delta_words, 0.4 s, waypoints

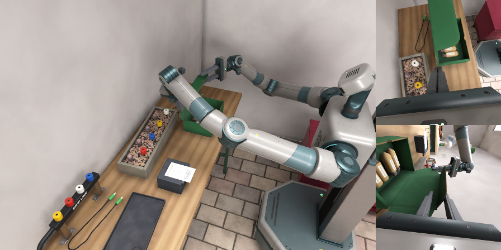R 71 744 1227, -76 3 -65, -6 -100 2, 36. L -44 786 1019, 14 92 38, 93 0 -36, 2. Base. Camera 1769, -1 66 75, 100 1 0

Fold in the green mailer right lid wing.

R right 12 up 16 away 14 tipnear 8 tipright 19 open 6 L right 0 tipaway 0 close 2 B500500500
